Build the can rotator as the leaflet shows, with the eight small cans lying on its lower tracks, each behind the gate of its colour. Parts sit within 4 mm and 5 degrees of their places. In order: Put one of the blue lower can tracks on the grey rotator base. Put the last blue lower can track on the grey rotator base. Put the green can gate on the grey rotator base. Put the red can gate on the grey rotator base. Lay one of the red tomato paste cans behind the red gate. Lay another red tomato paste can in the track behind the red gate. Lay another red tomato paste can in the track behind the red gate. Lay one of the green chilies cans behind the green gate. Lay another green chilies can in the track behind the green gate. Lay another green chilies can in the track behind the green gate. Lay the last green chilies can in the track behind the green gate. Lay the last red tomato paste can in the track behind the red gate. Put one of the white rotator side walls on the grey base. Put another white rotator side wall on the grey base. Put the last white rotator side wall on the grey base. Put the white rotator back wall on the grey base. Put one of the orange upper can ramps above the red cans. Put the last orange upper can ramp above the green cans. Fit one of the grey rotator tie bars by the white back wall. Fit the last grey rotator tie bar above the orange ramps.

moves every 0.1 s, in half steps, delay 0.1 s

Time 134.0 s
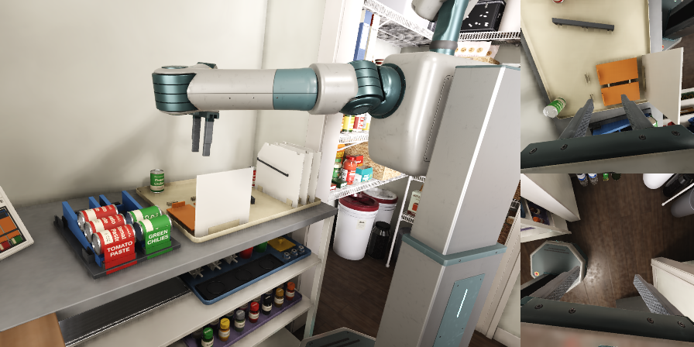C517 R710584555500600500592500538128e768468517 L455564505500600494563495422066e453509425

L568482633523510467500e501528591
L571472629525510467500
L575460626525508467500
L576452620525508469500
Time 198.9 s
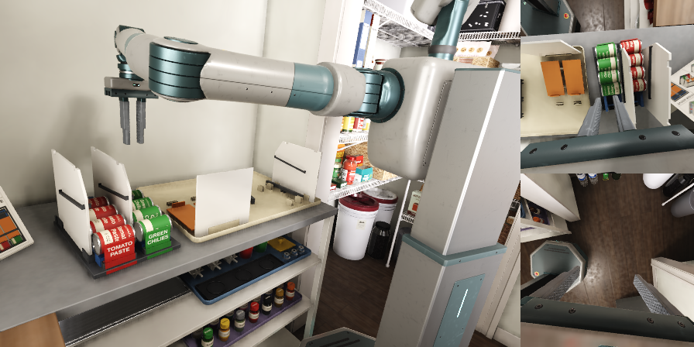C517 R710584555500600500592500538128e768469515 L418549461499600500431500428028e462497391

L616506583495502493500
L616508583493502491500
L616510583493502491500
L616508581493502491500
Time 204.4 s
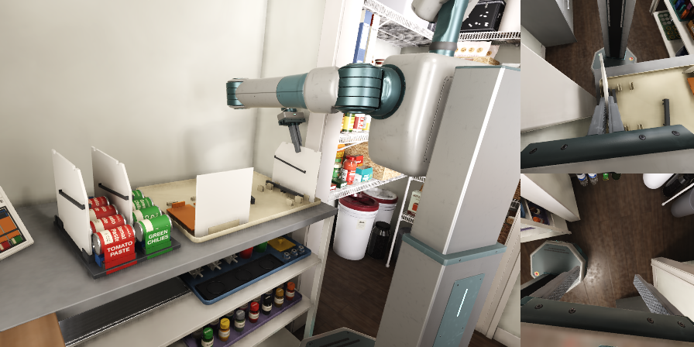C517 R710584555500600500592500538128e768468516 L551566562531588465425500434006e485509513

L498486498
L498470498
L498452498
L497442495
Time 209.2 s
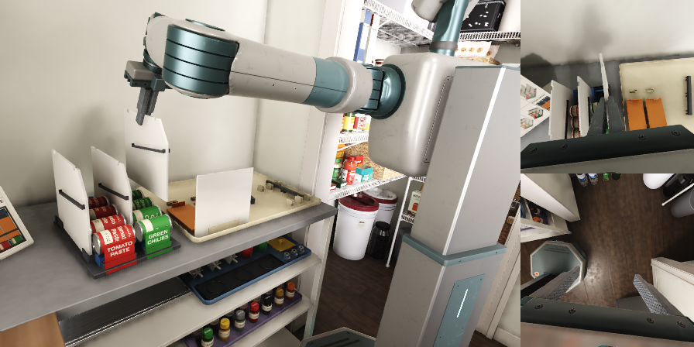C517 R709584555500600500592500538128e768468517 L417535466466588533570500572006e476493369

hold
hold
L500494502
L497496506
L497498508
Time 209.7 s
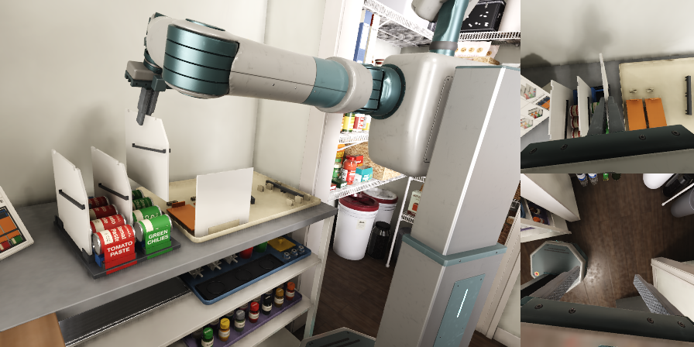C517 R710584555500600500592500538128e768468517 L417535466466588533570500572006e475493370

L499504504
L502516500
L504528499
L505542497
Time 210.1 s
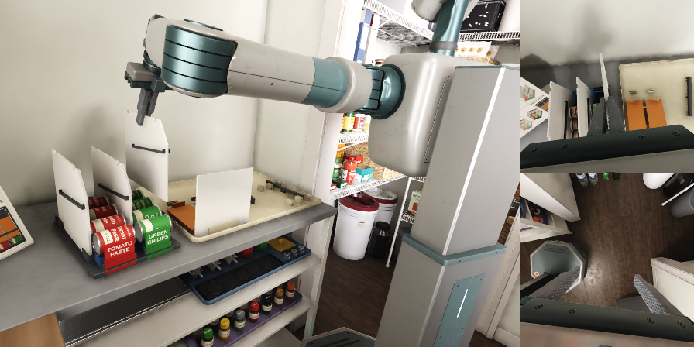C517 R709584555500600500592500538128e768468516 L416537468466588533570500572006e475493370

L504552499e505504493
L501560496e503510496
L499560494e503508496
L497548492
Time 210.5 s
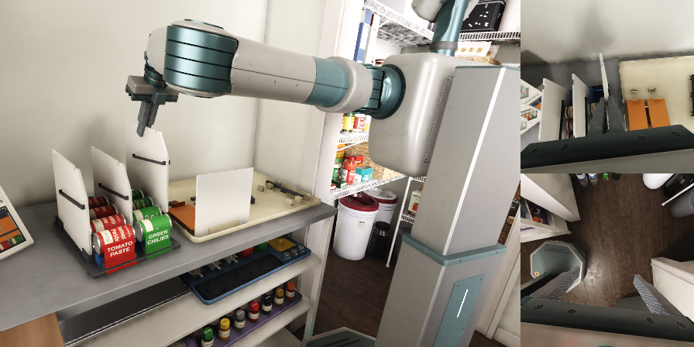C517 R710584555500600500592500538128e768468516 L416547468466588533570500572006e476494369

L495532489
L497518490
L499508492
hold
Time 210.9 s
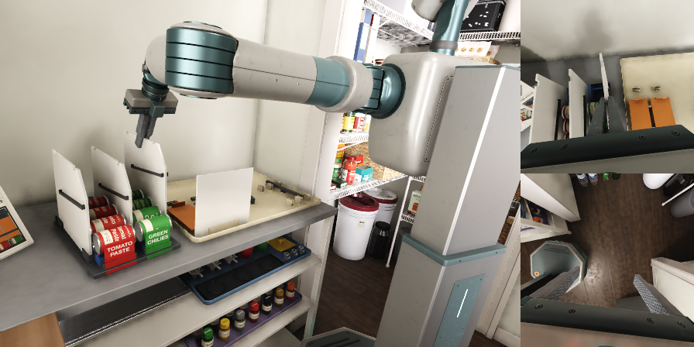C517 R710584555500600500592500538128e768468517 L415553466467588533570499572006e476494368

L502500498
L504504501
L506510503
L508514503
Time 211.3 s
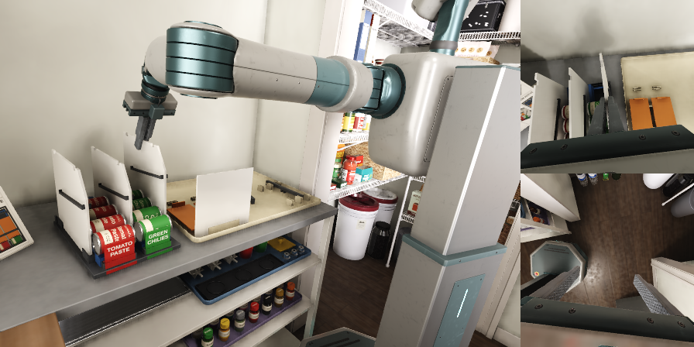C517 R710584555500600500592500538128e768468517 L415554466466588533570500572006e476494368

L506516501
L504518499
L503518496
L503520496
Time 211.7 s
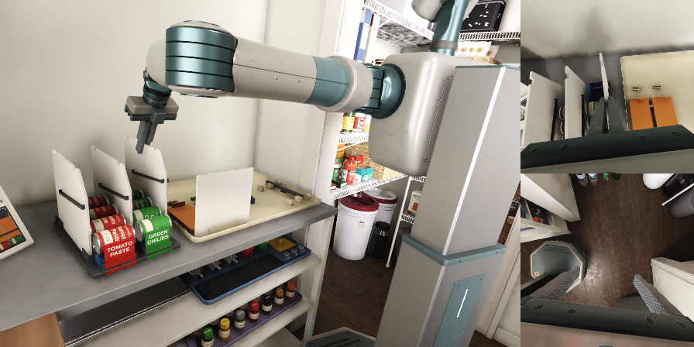C517 R709584555500600500592500538128e768468517 L416557467466588533570500572006e476494369

L503522496
L505524497
L505520497
L505514497
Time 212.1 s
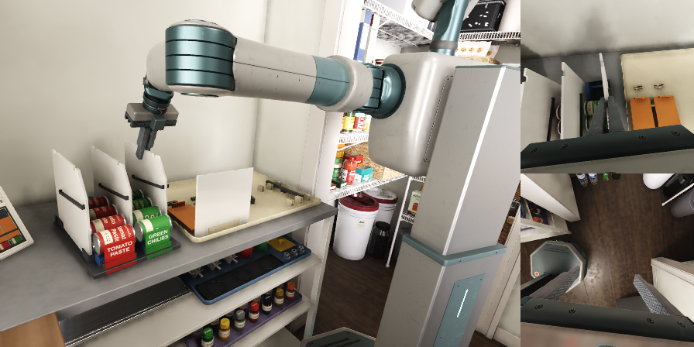C517 R709584555500600500592500538128e768468517 L416562467466588533570500572006e476494369

hold
hold
hold
L502500498500500500518
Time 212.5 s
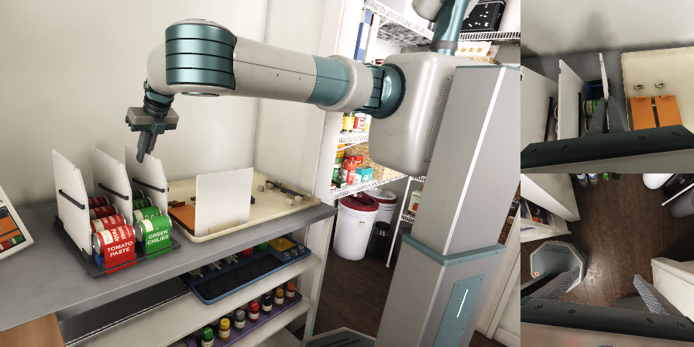C517 R710584555500600500592500538128e768468517 L416564467466588533570500572006e476494369

hold
hold
hold
L500490498
L500476498
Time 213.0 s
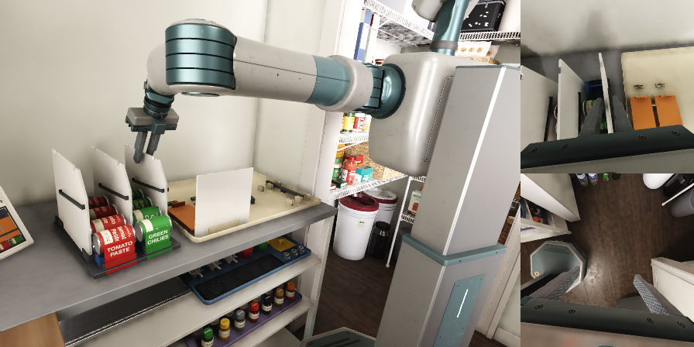C517 R710584555500600500592500538128e768468517 L416564467466588533570500572024e476494369

L500458498e503506496
L502440498
L510430499501494496500
L522426499501486492500
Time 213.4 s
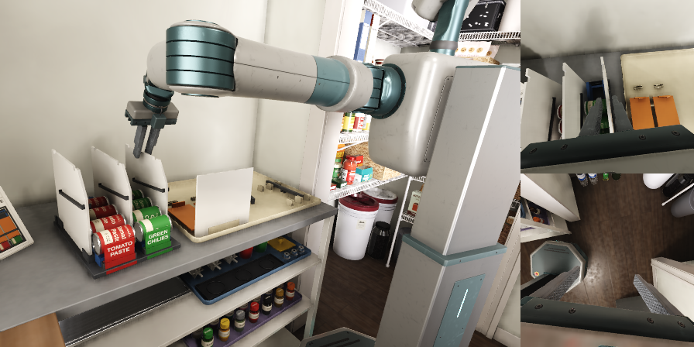C517 R710584555500600500592500538128e768468517 L416558467466588533570500572024e476494368

L548430503502472484500
L580440507503458476500
L610456509504444468500e488502516
L628474508503432462500
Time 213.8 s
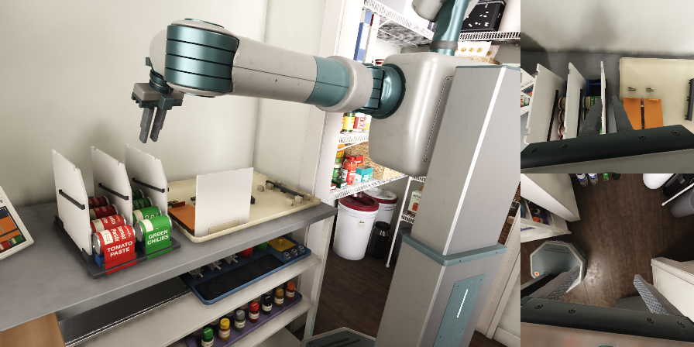C517 R710584555500600500592500538128e768468517 L422547467469590529559494581024e476493369

L634490507504424460500
L635506505500418460500
L633522504497416461500
L631534502495414465500
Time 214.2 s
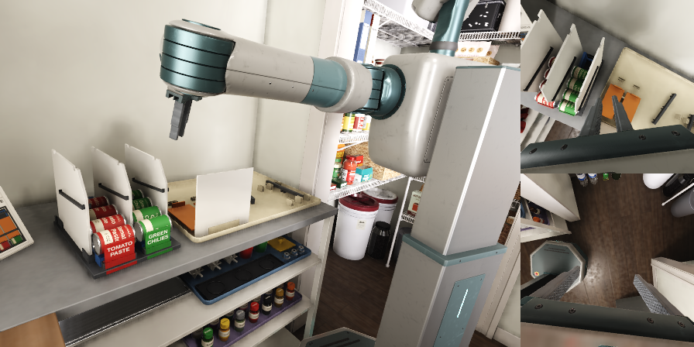C517 R710584555500600500592500538128e768469516 L444544468478596520519484597024e473493372

L631544502493414467500e472502543
L633550502490416470500e467510548
L629554502490422472500
L621554503489432478500
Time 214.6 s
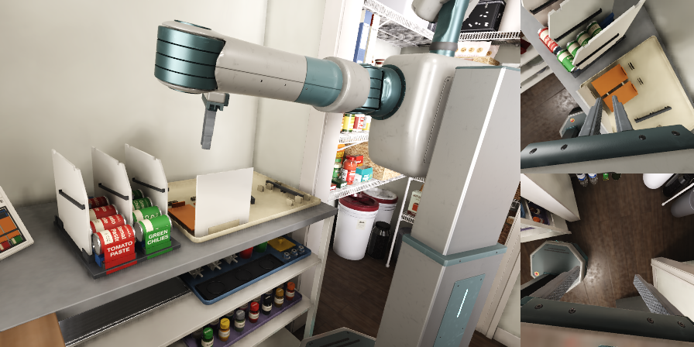C517 R710584555500600500592500538128e768468516 L468552469491599507461490592024e467494381

L601550502490448482500
L574542502493464489500
L546530500497480494500
hold
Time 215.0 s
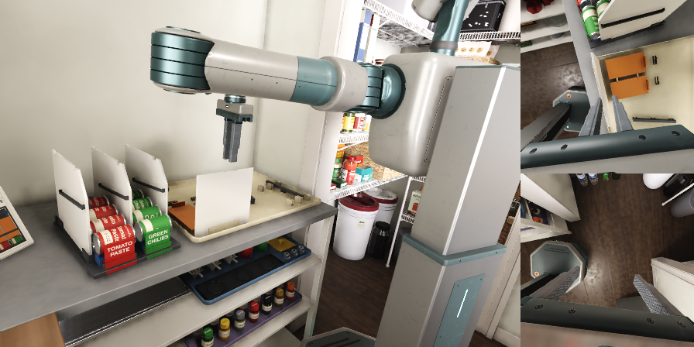C517 R710584555500600500592500538128e768468517 L483559470498600501437499578024e464494387

hold
hold
hold
hold
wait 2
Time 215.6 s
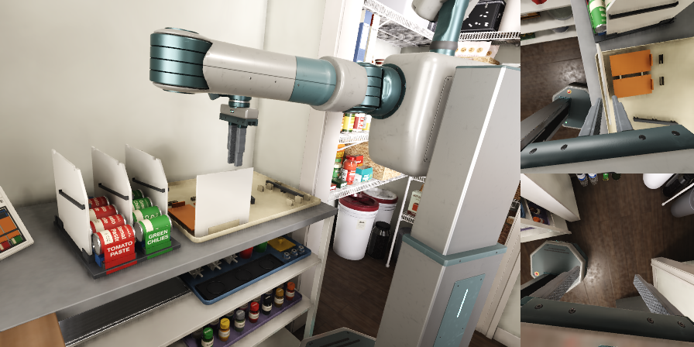C517 R710584555500600500592500538128e768468517 L486561470500600500434500575024e464494388

L498500498
hold
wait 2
L503512496
L505526495
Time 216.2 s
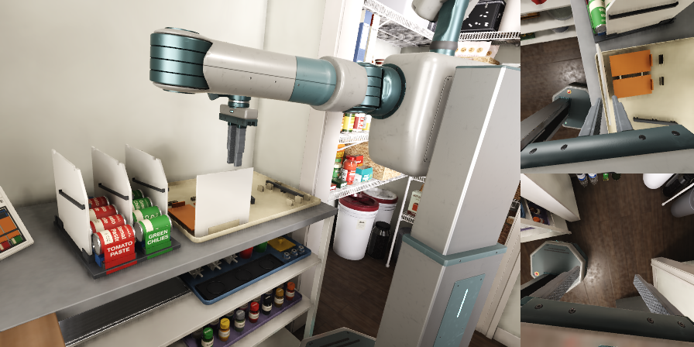C517 R710584555500600500592500538128e768468517 L486562470500600500434500575024e464494388

L505544495
L503552496500498500500
L503550496
L500540498
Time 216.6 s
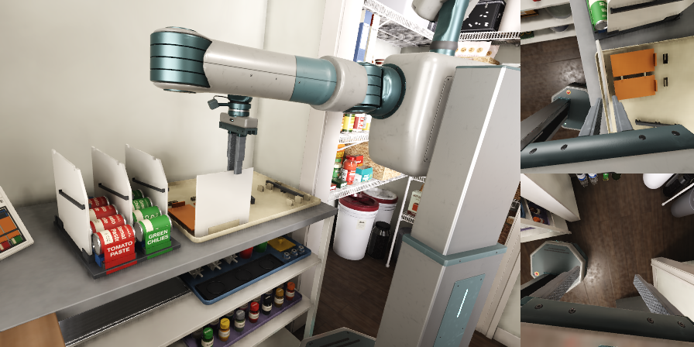C517 R710584555500600500592500538128e768468517 L486569470500600500434500575024e464494388

L500522498500500500500
L500510498
hold
L502500498500500500476
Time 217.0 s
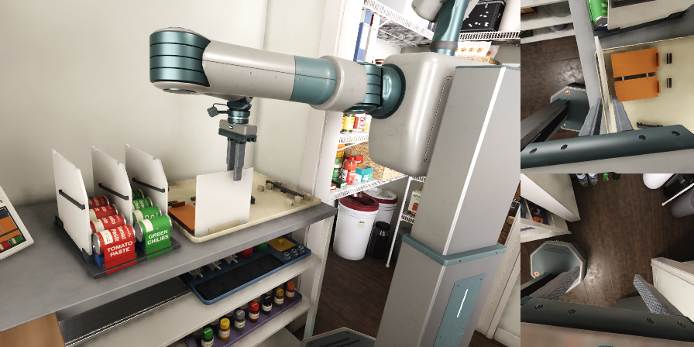C517 R710584555500600500592500538128e768468517 L486573470500600500434500575024e463494389

L500498498
hold
L500498498
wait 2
L500484498
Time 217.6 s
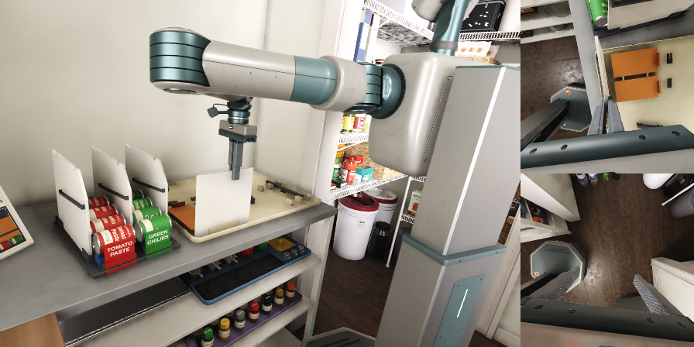C517 R710584555500600500592500538128e768468517 L486573470500600500434500575006e463494389

L500470498
L500454498
L500448500
L497450506
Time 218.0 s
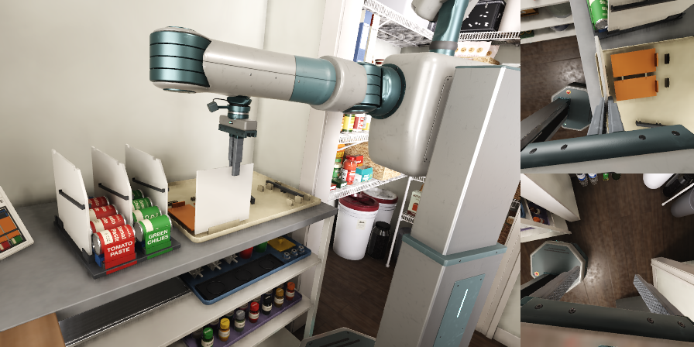C517 R710584555500600500592500538128e768468517 L486569469500600500434500575006e464494388

L488460514
L469472532
L448480551
L427482573
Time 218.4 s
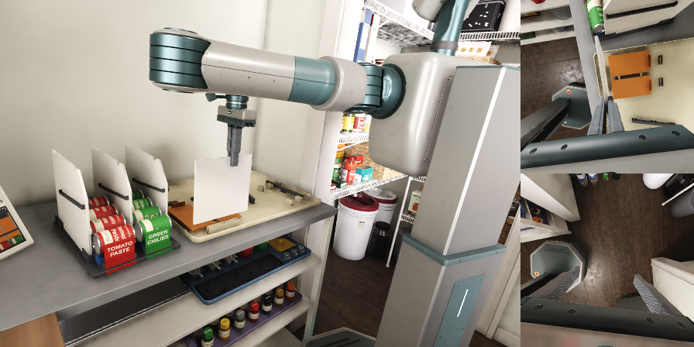C517 R710584555500600500592500538128e768468517 L483562473500600500433500575006e463494390

L413484585
L402486591
L398486593
L394488590
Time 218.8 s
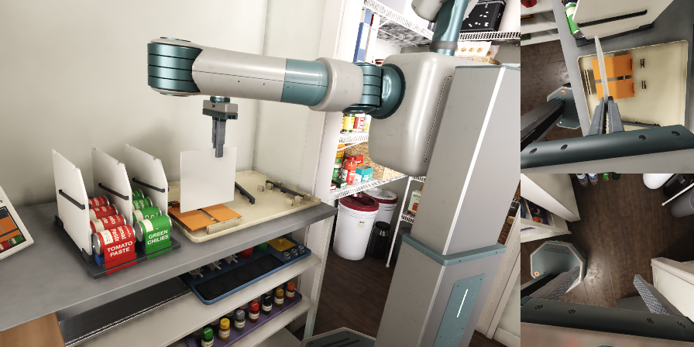C517 R710584555500600500592500538128e768468517 L469560487501600499434501575006e458496402

L393488588
L389488583502498502500
L386488579e484506583
L381488572504496501500e486500583
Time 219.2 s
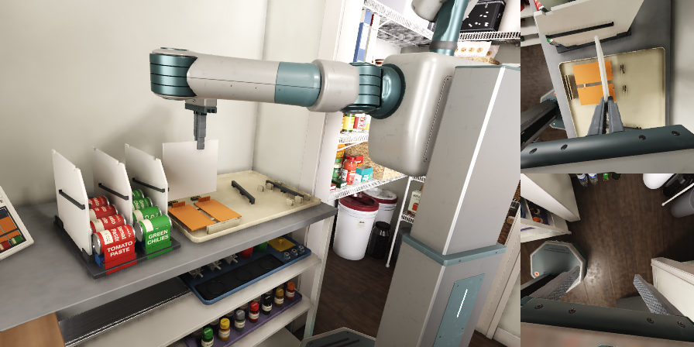C517 R710584555500600500592500538128e768468516 L450559502501600500433501574006e454499416

L376486565504496501500
L371486557504494501500
L368484546
L364482531502496500500
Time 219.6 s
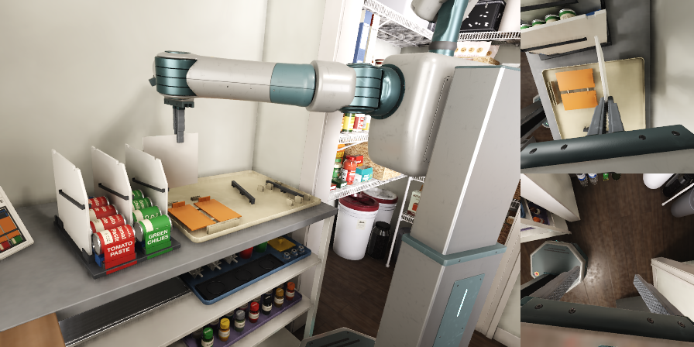C517 R710584555500600500592500538128e768468516 L430557514503600501431501573006e452499430

L363482515502496500500
L361482495502494500500
L364482475
L372484450502496502500
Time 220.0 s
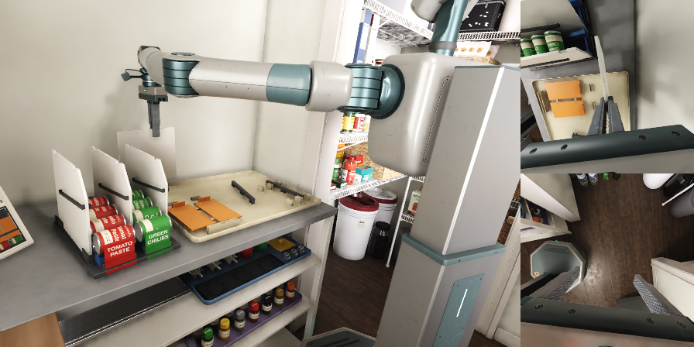C517 R709584555500600500592500538128e768468516 L406555517505600503430501571006e452499444

L383486427502496502500
L400492403
L419494384
L441500371
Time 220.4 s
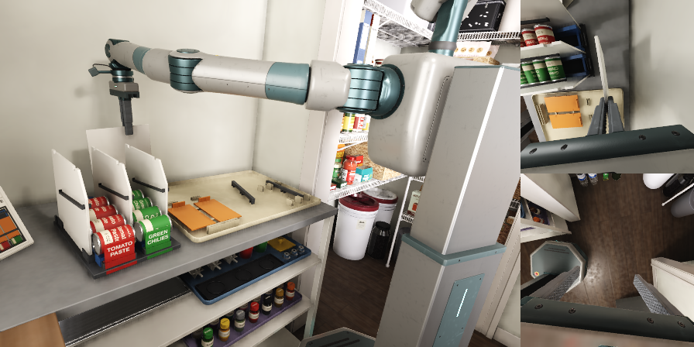C517 R709584555500600500592500538128e768468516 L387553505505600504428501570006e453496453

L459504363
L476510371
L489512389
L499514419
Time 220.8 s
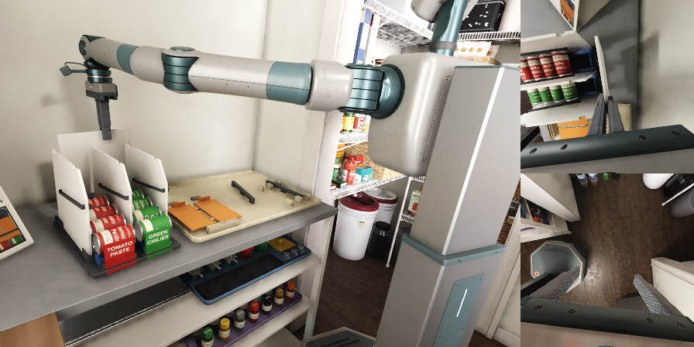C517 R709584555500600500592500538128e768468516 L380555484504600504428500570006e452496443

L503516448
L508522473
L508526485
L507520493
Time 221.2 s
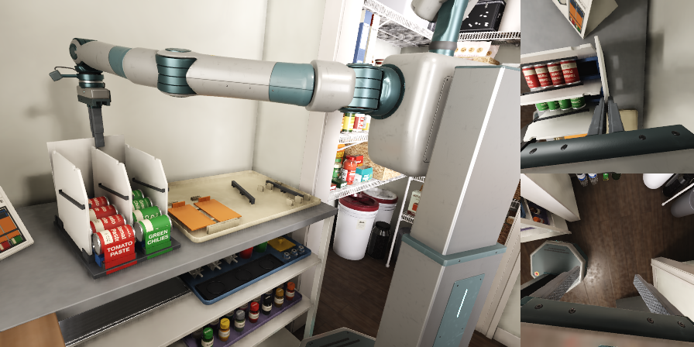C517 R709584555500600500592500538128e768468516 L380559475504600504428500570006e452498432

hold
hold
hold
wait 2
L505494497
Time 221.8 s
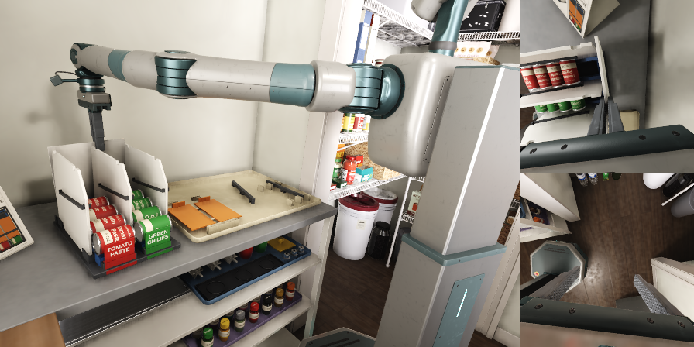C517 R709584555500600500592500538128e768468516 L380561474504600504428500570006e452499430

hold
L506494497
L504494499
hold
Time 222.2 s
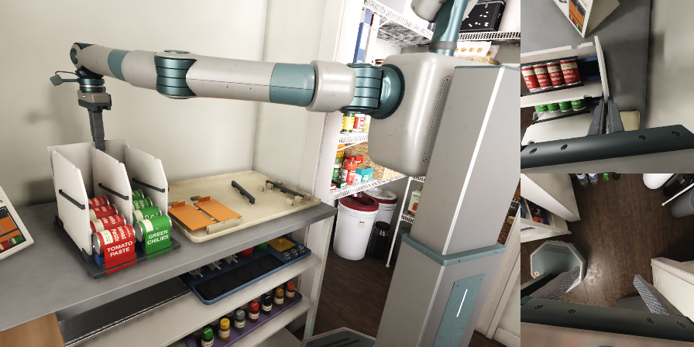C517 R709584555500600500592500538128e768468516 L381561474504600504428500570006e452499430

hold
L503502496
L503508494
L503514494500498500500
L503514496
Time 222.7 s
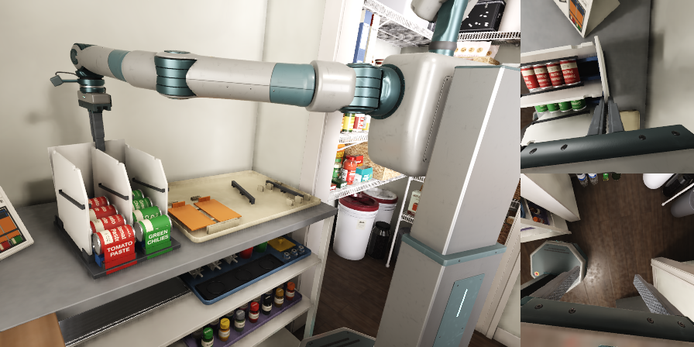C517 R709584555500600500592500538128e768468516 L381562474504600504428500570006e452499429

L499510494
L495504491
L495502489
L497502492
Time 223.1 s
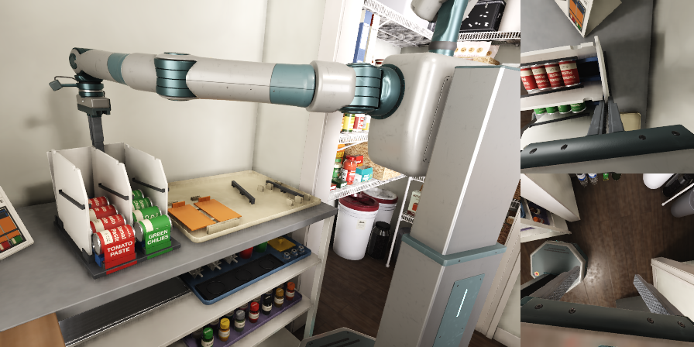C517 R709584555500600500592500538128e768468516 L380564473504600504428500569006e452500430

L501506496497500504500
L506510501495500505500
L508514503493500507500
L509516505493500507500
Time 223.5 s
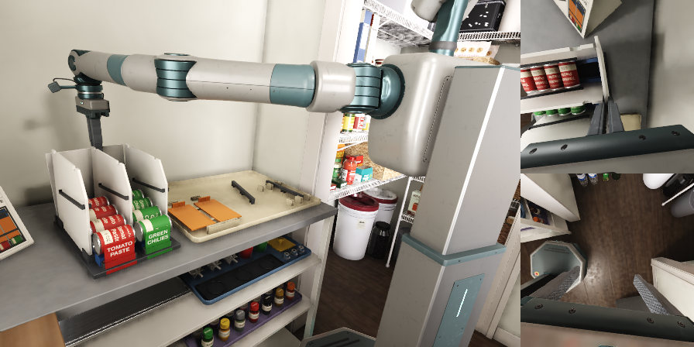C517 R709584555500600500592500538128e768468516 L380566473504600504428500569006e452501429

L509518507
L511520508495500503500
hold
hold
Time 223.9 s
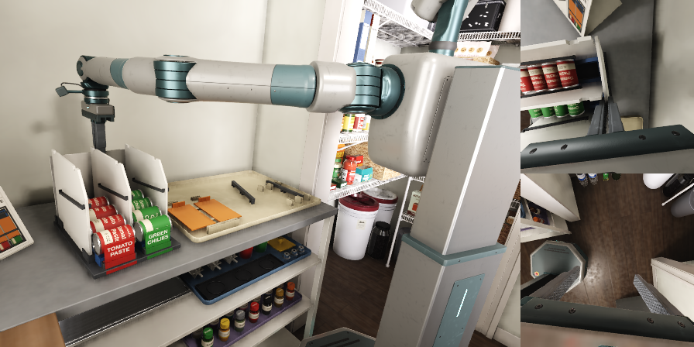C517 R709584555500600500592500538128e768468516 L381570474500600500428500569006e452502427

L504498499
hold
L502498498500500500500
hold
L502500498500500500514
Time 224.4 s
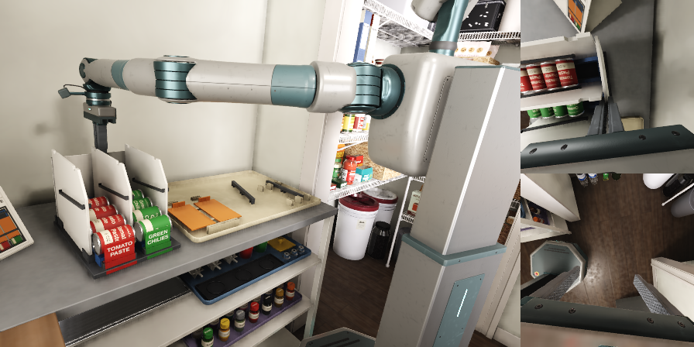C517 R710584555500600500592500538128e768468516 L382570474500600500428500569006e452502427

hold
hold
hold
L502490498
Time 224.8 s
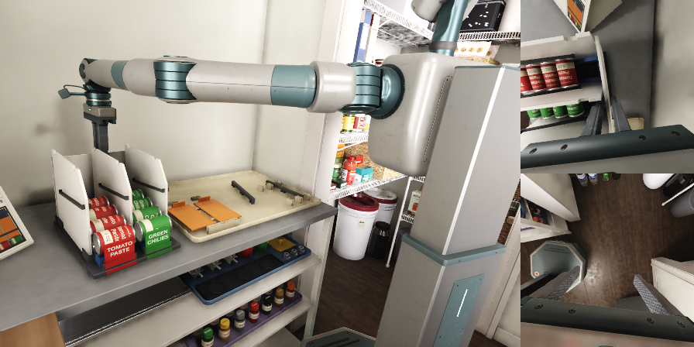C517 R709584555500600500592500538128e768468516 L382571474500600500428500569020e452502427

L502476498
L502456498
L502440498
L502430500
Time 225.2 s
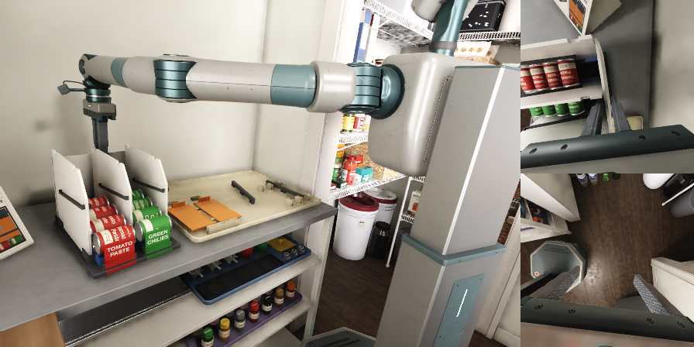C517 R709584555500600500592500538128e768468516 L382567474500600500428500569020e452501427

L502430500
L510438503
L523450511
L547460523
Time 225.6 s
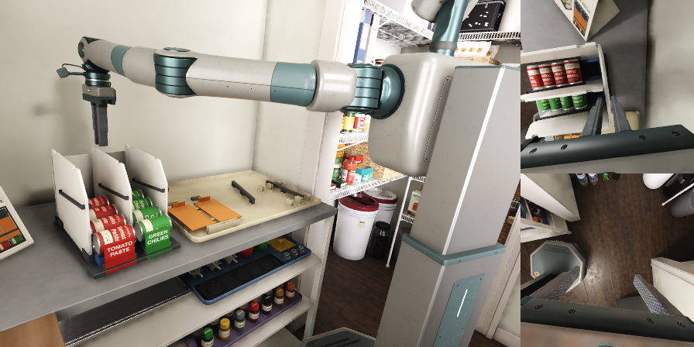C517 R710584555500600500592500538128e768468516 L382556475500600500428500569020e452498428

L575466539500502500500
L600474550500502500505
L617486559500504500500
L621512559500504498500
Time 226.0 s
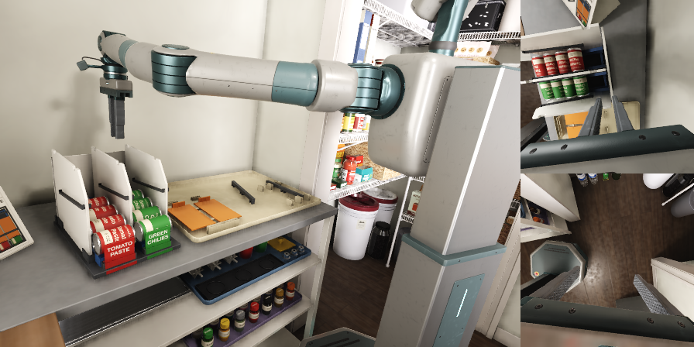C517 R709584555500600500592500538128e768468516 L394551482499600500428500570025e453497422

L618542555500506498500
L609574546
L596596534502506498500
L587612524502506498500
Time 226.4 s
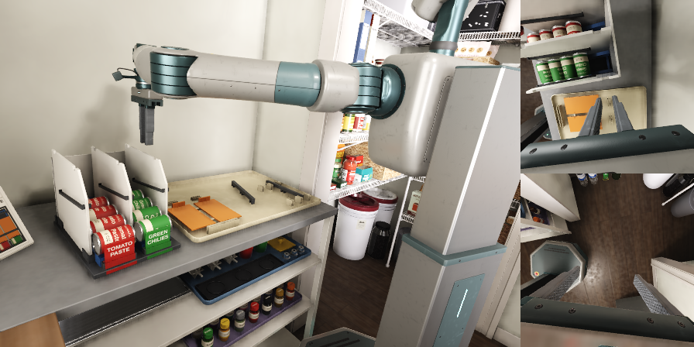C517 R710584555500600500592500538128e768468516 L413558491499600499430500572025e454498417

L578620519502506498500
L574626516e500514498
L573624514502504498500e500516502
L569622512e499518510
